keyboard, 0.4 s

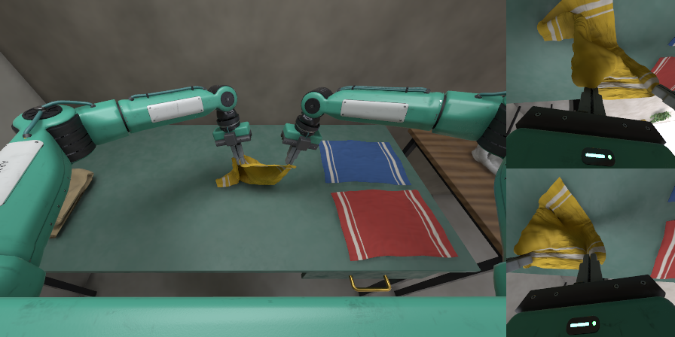R 122 505 459, -24 96 -13, 97 25 0, 2. L -42 508 460, 23 92 -31, 97 -24 -1, 3. Base. Head 0 50. Camera 1504, 0 77 64, 100 0 0

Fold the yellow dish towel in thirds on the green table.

R> x2
